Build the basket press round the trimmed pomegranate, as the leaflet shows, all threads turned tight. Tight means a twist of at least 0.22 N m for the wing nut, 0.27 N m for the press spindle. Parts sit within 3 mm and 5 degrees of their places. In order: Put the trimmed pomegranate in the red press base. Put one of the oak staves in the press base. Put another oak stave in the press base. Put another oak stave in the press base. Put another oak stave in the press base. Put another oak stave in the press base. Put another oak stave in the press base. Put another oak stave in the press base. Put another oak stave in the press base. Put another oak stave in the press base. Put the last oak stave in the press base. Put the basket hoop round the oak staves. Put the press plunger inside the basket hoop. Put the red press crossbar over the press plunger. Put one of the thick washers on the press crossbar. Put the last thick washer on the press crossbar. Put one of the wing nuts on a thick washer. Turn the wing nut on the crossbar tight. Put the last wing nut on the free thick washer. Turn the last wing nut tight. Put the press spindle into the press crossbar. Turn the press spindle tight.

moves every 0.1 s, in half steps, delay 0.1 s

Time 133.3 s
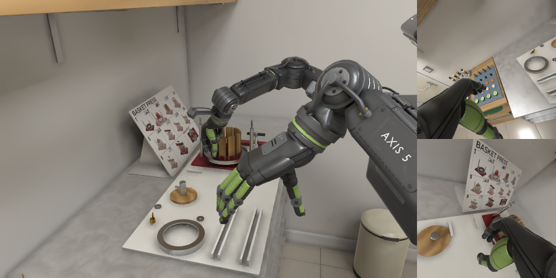C523 R498619503503600496462505592032t515523624i523570625m506570626r490541566l478539560e572558525 L520576359500600501600500491096t515512623i521394624m504394625r487393622l472396602e570560292

R453524405494496499500
R453526405493496497500
R451528408493494497500
R453530407494494499500e449522418
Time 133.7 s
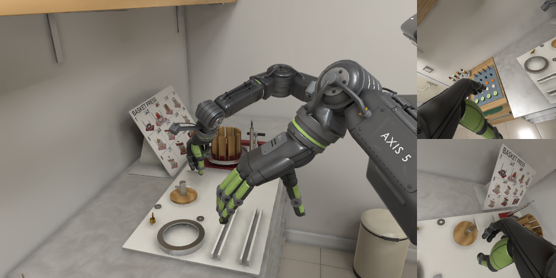C523 R487625482506599491459510591032t515523624i523570625m506570626r490541566l478539560e558561510 L520576359500600501600500491096t515512623i521394624m504394625r487393622l472396602e570560292

R453532407494496499500e454524411
R453532409494496499500e456530405
R454538413494496499500
R457544419494496499500
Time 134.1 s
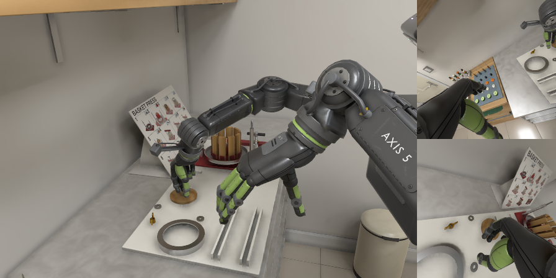C523 R476632462508599487456515589032t515523624i523570625m506570626r490541566l478539560e547566491 L520576359500600501600500491096t515512623i521394624m504394625r487393622l472396602e570560291

R467542435496496499500
R480536463
R491524485498500500500
hold
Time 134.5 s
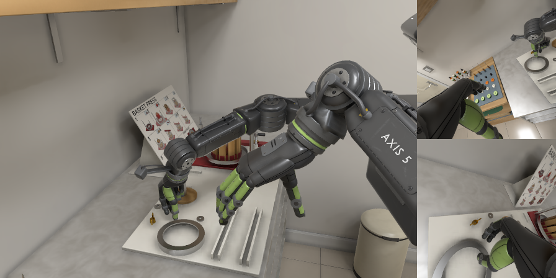C523 R469641449510598485455518587032t515523624i523570625m506570626r490541566l478539560e543575473 L520576358500600501600500491096t515512623i521394624m504394625r487393622l472396602e570560291

hold
hold
hold
hold
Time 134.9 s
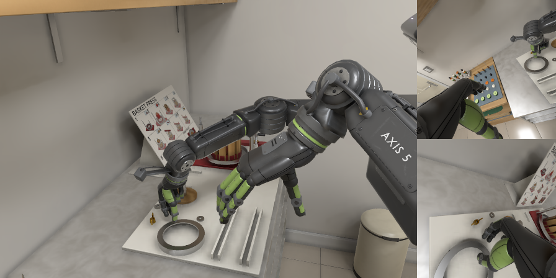C523 R469642449510598484455518587032t515523624i523570625m506570626r490541566l478539560e543576472 L520576359500600501600500491096t515512623i521394624m504394625r487393622l472396602e570560292

hold
R505498503
hold
R503498504
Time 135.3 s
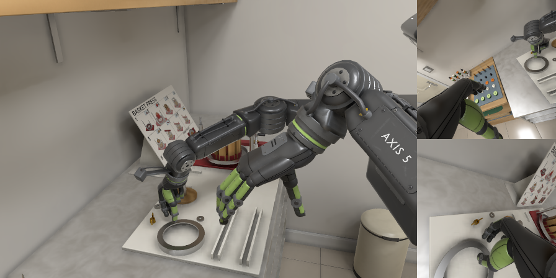C523 R469642449509598484455518587032t515523624i523570625m506570626r490541566l478539560e543576472 L520576359500600501600500491096t515512623i521394624m504394625r487393622l472396602e570560291

R503498504
hold
R502500502
R502514502
R503528504t500505500i500495500m500495500
R503534504
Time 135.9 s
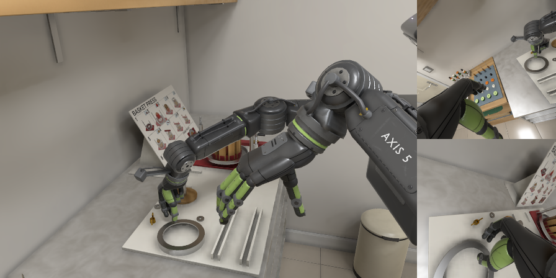C523 R469643450509598484455518587032t515523624i523570625m506570626r490541566l478539560e543577472 L520576359500600501600500491096t515512623i521394624m504394625r487393622l472396602e570560292

R503530504t500505500i500495500m500494500
R504520501t500505500i500495500m500494500
Rt500504500i500495500m500494500
Rt500504500i500495500m500494500
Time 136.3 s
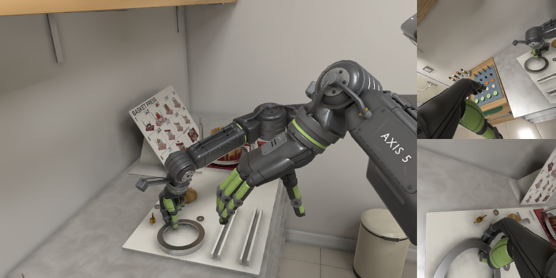C523 R469649450509598484455518587019t515529624i523564625m506563626r490541566l478539560e543581471 L520576359500600501600500491096t515512623i521394624m504394625r487393622l472396602e570560292

Rt500499500i500495500m500494500
R502500502i500495500m500499500
Ri500494500m500500499
Ri500494500
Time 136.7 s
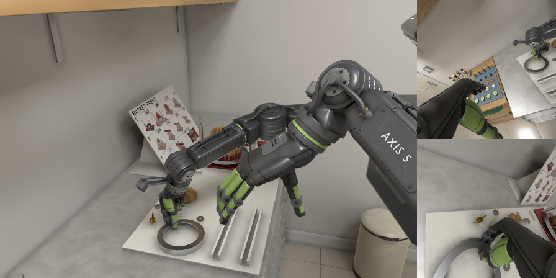C523 R469650450509598485455518587014t515529625i524558626m506558626r490541566l478539560e543581471 L520576359500600501600500491096t515512623i521394624m504394625r487393622l472396602e570560292

Rt500506499i500498499m500497499
Rt501513497i499496498m500494498r500500498l501501498
Rt501519495i498494497m500492497r500500497
R504498501i498492497r500500497l501501497
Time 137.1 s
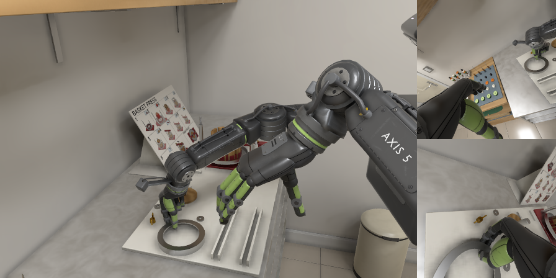C523 R469650450509598484455518587011t515530625i524557626m506557625r490541565l478539559e543581471 L520576359500600501600500491096t515512623i521394624m504394625r487393622l472396602e570560291

R504488501t501517495i498491497m499492497r500500497
R505476503r500500497l501500498
R505462517498498500500r500500497l500500498e503470524
R513452536l500500498
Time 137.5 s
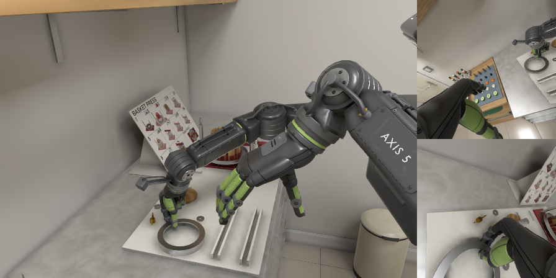C523 R469648450509598484455518587010t515531625i523556626m506556625r490541561l479540556e543580472 L520576359500600501600500491096t515512623i521394624m504394625r487393622l472396602e570560291

R521446563498498500500r500501497l500500498
R527446584498498498500
R531450596498496498500r500501498l500501498
R531454596
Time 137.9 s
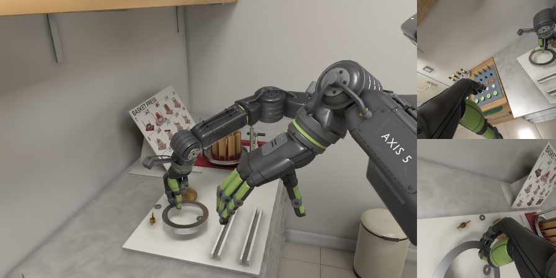C523 R473638462509598484453519586010t515531625i523556626m506556625r490541558l479540553e546571487 L520576359500600501600500491096t515512623i521394624m504394625r487393622l472396602e570560292

R532458598500496498500r500501498e536472578
R532460598500496498500e541472573
R532462600498496498500r499501499l500501499e545482573
R532464598498496498500e548484566
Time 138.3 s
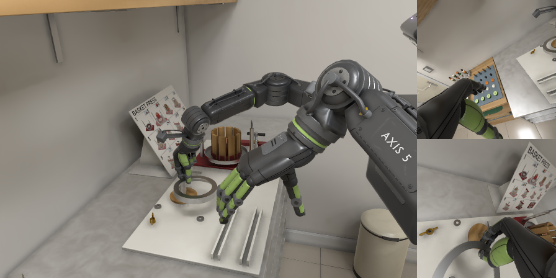C523 R479629483510598484451519585010t515531625i523556626m506556625r490542556l478541552e554565506 L520576359500600501600500491096t515512623i521394624m504394625r487393622l472396602e570560291

R532464600
R532466600500498498500
R532468600498496498500
R532468598498496498500
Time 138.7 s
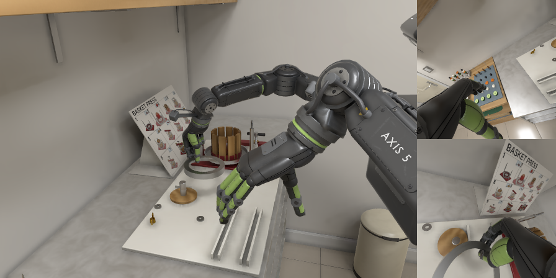C523 R486622505512598483449521584010t515531625i523556626m506556625r489543556l478542551e565562520 L520576359500600501600500491096t515512623i521394624m504394625r487393622l472396602e570560291

R532468600500496498500e549494539
R533468602500496498500e545494534
R532470600e540496529
R532472600500498498500e540500525
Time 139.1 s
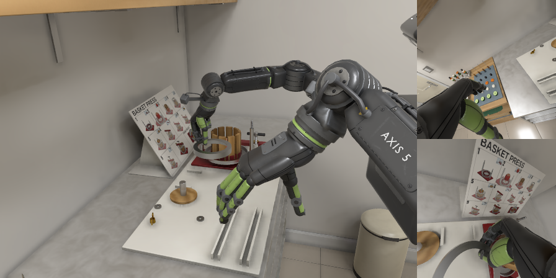C523 R493616526513598482447522582010t515531625i523556626m506556625r489543556l478542551e576562529 L520576359500600501600500491096t515512623i521394624m504394625r487393622l472396602e570560291

R532472600500496500500e533502522
R530476600500496500500e528502517
R529480596
R530484588500498498500
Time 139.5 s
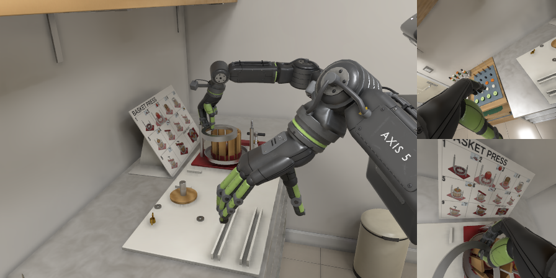C523 R500611548514597482445523580010t515531625i523556626m506556625r489543556l478542551e584562535 L520576359500600501600500491096t515512623i521394624m504394625r487393622l472396602e570560291

R525490573
R520498559500498500500
R514506540500498500500
R511516524500498500500
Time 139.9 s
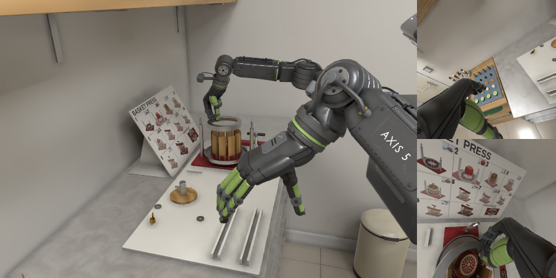C523 R505609565515597482444524579010t515531625i523556626m506556625r489543556l478542551e586563536 L520576359500600501600500491096t515512623i521394624m504394625r487393622l472396602e570560291

R506520511
R504518501
R502510498
hold
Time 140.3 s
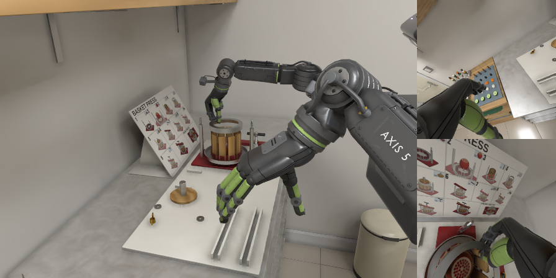C523 R506614569515597482443524579010t515531625i523556626m506556625r489543556l478542551e587565537 L520576359500600501600500491096t515512623i521394624m504394625r487393622l472396602e570560291

hold
hold
hold
R503496495
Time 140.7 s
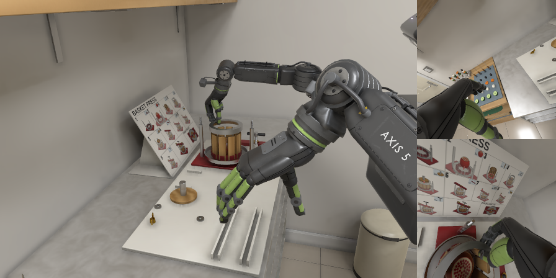C523 R506614569515597482443524579010t515531625i523556626m506556625r489543556l478542551e587566537 L520576359500600501600500491096t515512623i521394624m504394625r487393622l472396602e570560292

R503496493
hold
R501494496
hold
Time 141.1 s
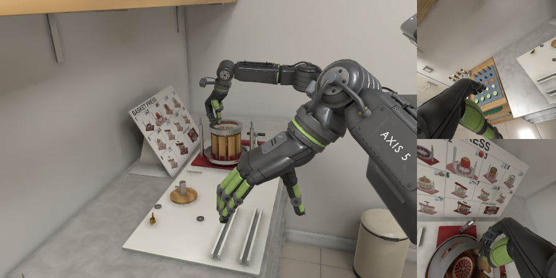C523 R506615568515597482443524579010t515531625i523556626m506556625r489543556l478542551e587566537 L520576359500600501600500491096t515512623i521394624m504394625r487393622l472396602e570560292

hold
R502496498500500502500
R502498500503500504500
R504504499
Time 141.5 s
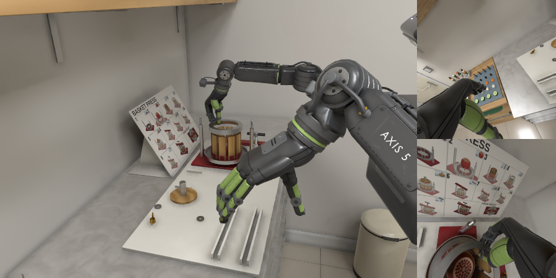C523 R506614568514597483443523579010t515531625i523556626m506556625r489543556l478542551e587566537 L520576359500600501600500491096t515512623i521394624m504394625r487393622l472396602e570560292

R504512499
R502516498
R502516498
R502516498
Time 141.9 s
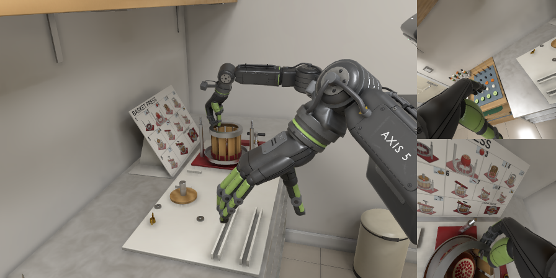C523 R506618569514598483443522579010t515531625i523556626m506556625r489543556l478542551e588567538 L520576359500600501600500491096t515512623i521394624m504394625r487393622l472396602e570560291

R502514498e500500498
R504506497
hold
hold
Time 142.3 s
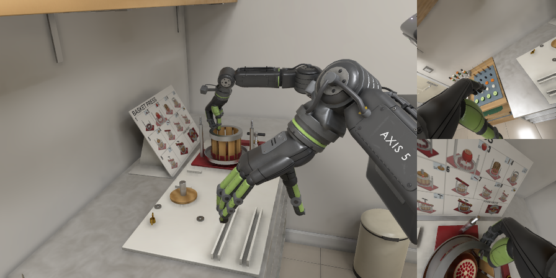C523 R506621569514598484443521579010t515531625i523556626m506556625r489543556l478542551e588567538 L520576359500600501600500491096t515512623i521394624m504394625r487393622l472396602e570560291

R502496498
Rt500513496i499494498m500494498
R502494498t500504499i500498499m500498499
R502492498t500499500i500501500m500501500
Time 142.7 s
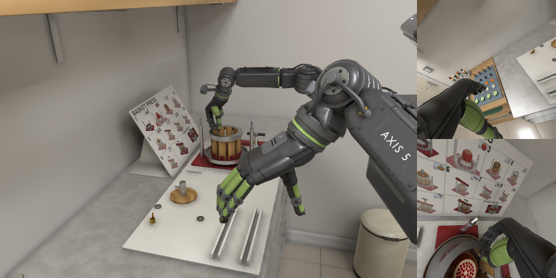C523 R506621569514598483443522579010t515531625i524556626m506556625r489543556l478542551e588567538 L520576359500600501600500491096t515512623i521394624m504394625r487393622l472396602e570560291

Rt500497500i500503500m500503500
Rt500496500i500505500m500505500
Rt500493499i500511499m500511499r500500503l501498502
Rt500497500i500509500m500509500r500499504l500499503
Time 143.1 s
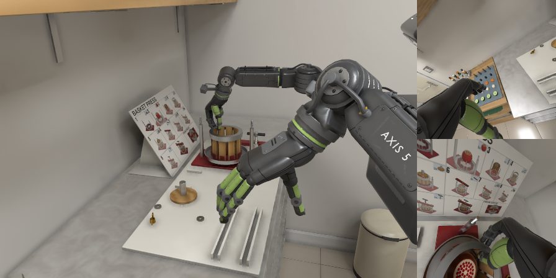C523 R506620569514598483443522579019t515527625i524561626m506560625r489543556l478542551e588567538 L520576359500600501600500491096t515512623i521394624m504394625r487393622l472396602e570560291

Rt500500499i500505500m500505500r500498507l501498506
Rt500502500r500499504
Rt500502500r500501503l500500503
Rr500500502l500500502
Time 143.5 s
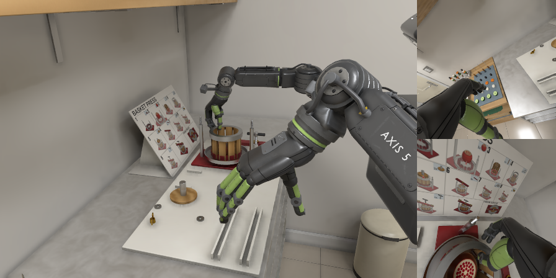C523 R506620569514598483443522579027t515525624i524568626m506567625r490541563l478539557e588567538 L520576359500600501600500491096t515512623i521394624m504394625r487393622l472396602e570560291

Rr500500502
hold
Rr500499501l501500501
hold
R502490500t500493500i500507500m500507500r500499501
R502474500
R502460489502496502500i500505500
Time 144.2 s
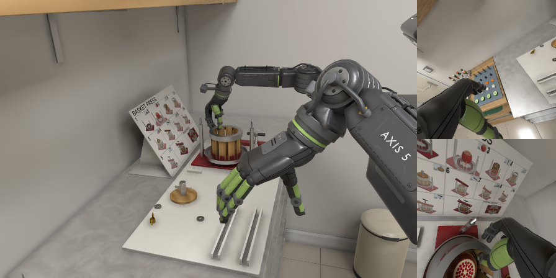C523 R506619569514598483443522579034t515523625i524571626m506571625r490540566l479539559e588567538 L520576359500600501600500491096t515512623i521394624m504394625r487393622l472396602e570560291

R505456473502490502500
R504462446503484504500
R499476414505476503500
R493488393505472505500e515490505
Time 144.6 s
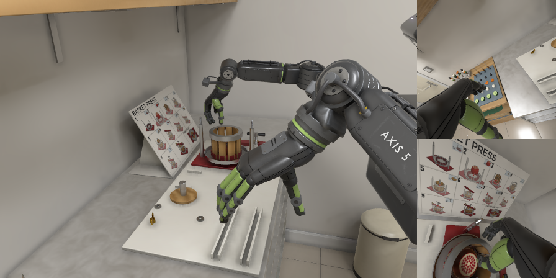C523 R506611561513598486435519574040t515519625i524574626m506574625r490540566l479539559e591565539 L520576359500600501600500491096t515512623i521394624m504394625r487393622l472396602e570560291

R486500387503470505500
R479506386503468505500
R473512387503468505500
R468514390503470505500
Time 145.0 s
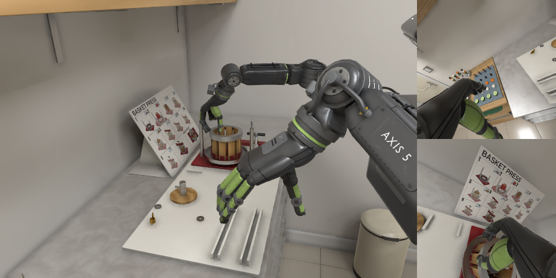C523 R502612537512599493419513558040t515519625i524574626m506574625r490540566l479539559e592564539 L520576359500600501600500491096t515512623i521394624m504394625r487393622l472396602e570560292

R462518393503470505500e459496480
R457520396502468508500e452496475
R454524401502468508500e449502471
R451530406502470508500e444508466
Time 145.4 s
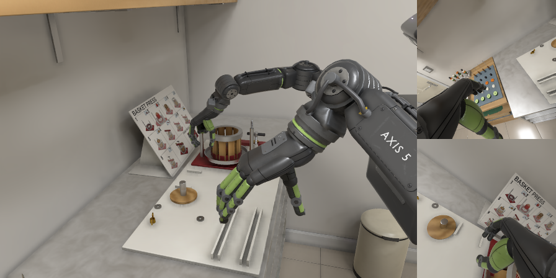C523 R492617514508600498408508537040t515519625i524574626m506574625r490540566l479539559e584563535 L520576359500600501600500491096t515512623i521394624m504394625r487393622l472396602e570560292

R445536409502470508500e444512462
R443542418500470508500
R445550429500470508500
R460550451501476506500
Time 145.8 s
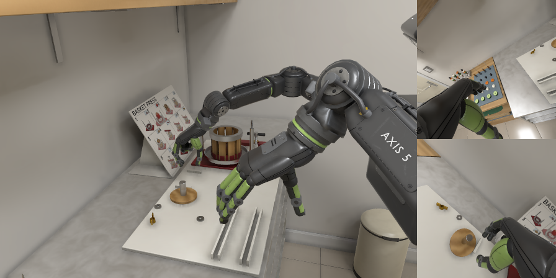C523 R480625496504600500401503515040t515519625i524574626m506574625r490540566l479539559e572566527 L520576359500600501600500491096t515512623i521394624m504394625r487393622l472396602e570560292

R476542474501484506500
R493526493499492504500
R500510500498496502500
hold
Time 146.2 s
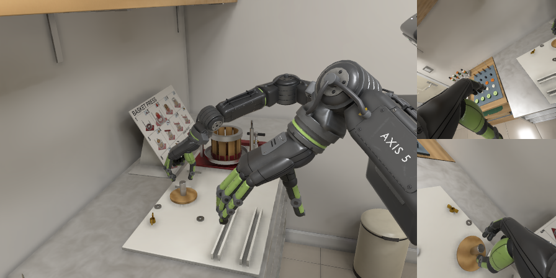C523 R474634490501600501400501504040t515519625i524574626m506574625r490540566l479539559e566571523 L520576359500600501600500491096t515512623i521394624m504394625r487393622l472396602e570560291

hold
hold
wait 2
R503498504
hold
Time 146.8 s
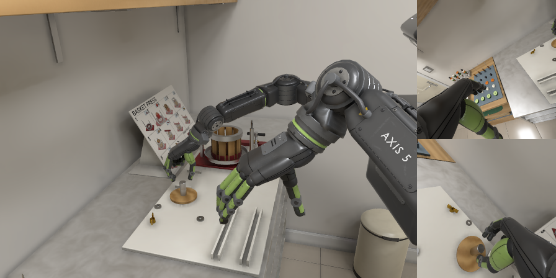C523 R474634490500600501400500504040t515519625i524574626m506574625r490540566l479539559e566572523 L520576359500600501600500491096t515512623i521394624m504394625r487393622l472396602e570560291

hold
hold
R502512500
R502528502t500506500i500494500m500495500
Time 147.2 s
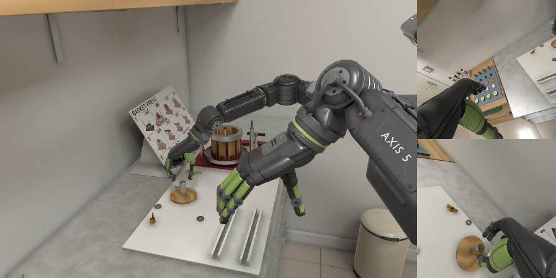C523 R474634491500600501400500504040t515519625i524574626m506574625r490540566l479539559e567572523 L520576359500600501600500491096t515512623i521394624m504394625r487393622l472396602e570560291

R502536502
R502532502t500506500i500494500m500495500
R502518500t500505500i500494500m500495500e495506495
R502504500t500505500i500494500m500496500e497496496
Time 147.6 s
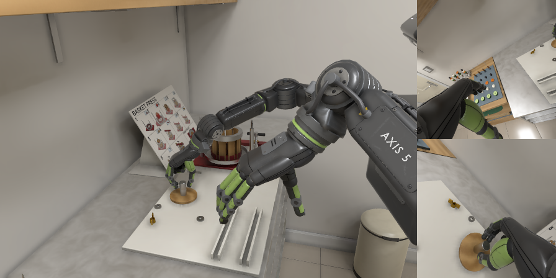C523 R474641491501600501400501504028t515526625i524568626m506569625r490540566l479539559e566575522 L520576359500600501600500491096t515512623i521394624m504394625r487393622l472396602e570560291

Rt500505500i500494500m500495500
Rt500500499i500494500m500495500
Rt500499500i500494500m500495500
Ri500499499m500495500
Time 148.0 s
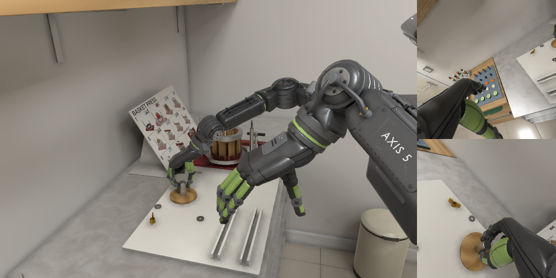C523 R474642491500600501400500504018t515528624i524561626m506562625r490540566l479539559e566574522 L520576359500600501600500491096t515512623i521394624m504394625r487393622l472396602e570560291

Rm500495500
Rm500495500
Rt500506499i499496500m500499499
Rt501512497i499494499m500498498r500501498l500500498
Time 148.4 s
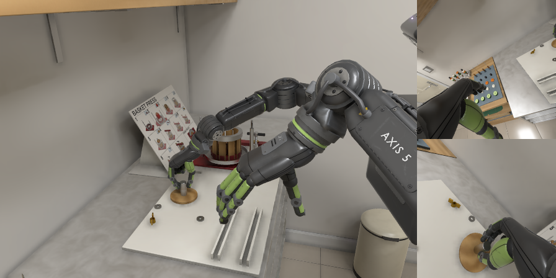C523 R474642491500600501400500504018t515527625i524560625m506558626r490540566l479539559e566574522 L520576359500600501600500491096t515512623i521394624m504394625r487393622l472396602e570560291

R502496500t501514496i499493498m500497497r500500497
R502482502500502500500m500496498r500500497l501500497
R503464504500504500500t501512497i499493498m500495498r500500497
R509434513500508500500t501512497m500494498r500500497l501501498
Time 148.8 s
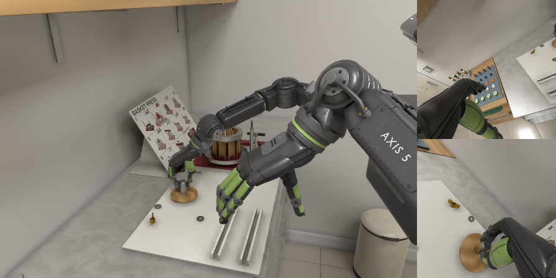C523 R474640491501600501400500505015t515530624i524559625m506559625r490540563l479539557e566574522 L520576359500600501600500491096t515512623i521394624m504394625r487393622l472396602e570560291

R517414525500512500500t501511497r500500497l500500498
R529406541500516500500t501513497i498492498r500500497l500500498
R540412557500518500500t502515496i498491497m499493497l500500498e543460530
R547424572500518500500t502516496r500501497l500501498
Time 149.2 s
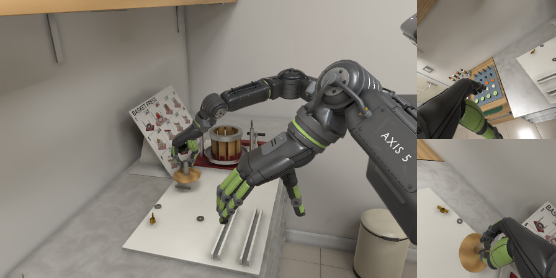C523 R479622498500600501401500515015t515529624i524559626m507559625r490540559l479540554e571568526 L520576359500600501600500491096t515512623i521394624m504394625r487393622l472396602e570560291

R551436580500516500500t502516495l500501498
R551444584500516500500
R554450585502518498500r500501499l500501499
R556454587502518498500
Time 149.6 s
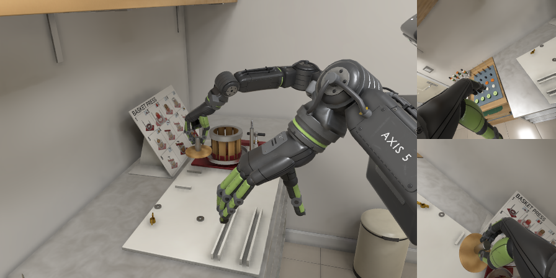C523 R490609515500600501404500528014t515530624i524559626m506559625r490541557l478541552e583563534 L520576359500600501600500491096t515512623i521394624m504394625r487393622l472396602e570561292

R556458589500518500500e560496527
R557464591500518500500i498490497r500502499
R557470591500518500500
R554476587500516500500
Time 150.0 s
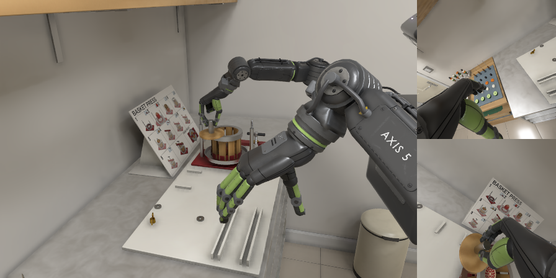C523 R502602535501600500409500541014t515530624i524559626m506559625r490543556l478542551e597563541 L520576359500600501600500491096t515512623i521394624m504394625r487393622l472396602e570560291

R553482583502514500500
R545490571502514500500
R535500554500512500500
R525512536500508500500
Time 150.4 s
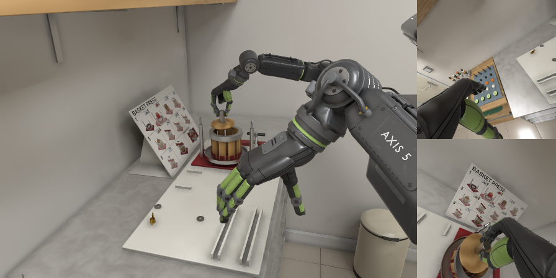C523 R512599552500600500414500551014t515530624i524559626m506559625r490543556l478542551e607566544 L520576359500600501600500491096t515512623i521394624m504394625r487393622l472396602e570560291

R517522523502506498500
R508524509
R504520501500502500500
R504510497
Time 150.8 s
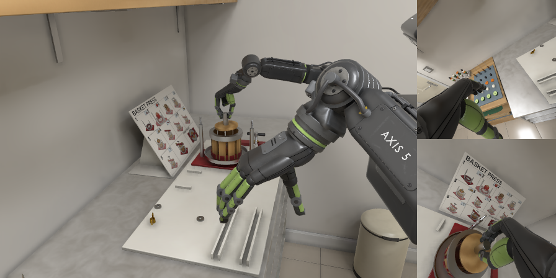C523 R515605557502600501416501554014t515530624i524559626m506559625r490543556l478542551e610569545 L520576359500600501600500491096t515512623i521394624m504394625r487393622l472396602e570560292

hold
hold
Ri497489495
R502496498
